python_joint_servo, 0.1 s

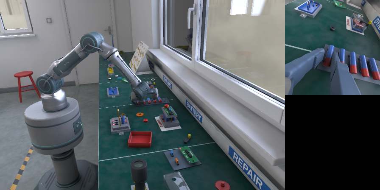R joints 10 47 94 50 70 36, 583 82 25, -13 75 -64, 98 19 3, 24. Torso joints 64. Base. Camera 695 -1233 629, -6 92 -39, 100 5 -5
arm.servo_j([0.179, 0.828, 1.638, 0.874, 1.220, 0.631])
arm.gripper.move(0.024)
torso.move(0.064)
base.move(0.000, 0.000, 0.000)

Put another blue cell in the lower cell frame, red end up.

arm.servo_j([0.180, 0.829, 1.637, 0.873, 1.221, 0.631])
arm.gripper.move(0.007)
